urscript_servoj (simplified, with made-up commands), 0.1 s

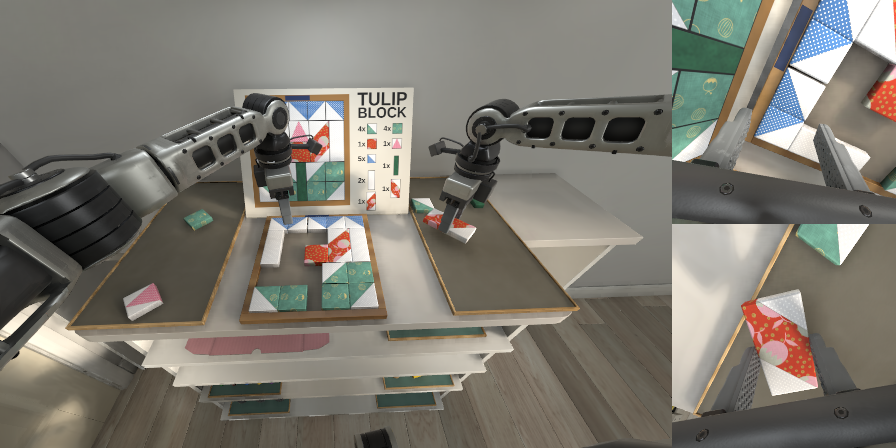R joints 111 58 -122 94 -80 76 -4, 464 -335 61, 0 0 -100, 58 -81 0, 48. L joints 83 1 -77 46 77 -93 -42, 569 19 62, 0 -2 -100, -100 -8 0, 61. Torso joints 331. Base. Head -11 42. Camera 122 -16 410, 73 -14 -67, -18 -98 0
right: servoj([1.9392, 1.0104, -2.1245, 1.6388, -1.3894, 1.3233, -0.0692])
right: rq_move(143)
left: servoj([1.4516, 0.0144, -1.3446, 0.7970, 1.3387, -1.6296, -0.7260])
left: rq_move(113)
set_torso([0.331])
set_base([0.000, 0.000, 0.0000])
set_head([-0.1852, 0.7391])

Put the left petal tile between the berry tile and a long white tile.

right: servoj([1.9230, 0.9005, -2.0840, 1.6732, -1.3723, 1.3209, -0.3011])
right: rq_move(171)
left: servoj([1.4651, 0.1160, -1.3488, 0.8639, 1.3736, -1.6189, -0.4244])
set_base([0.000, 0.000, -0.0004])
set_head([-0.1833, 0.7392])
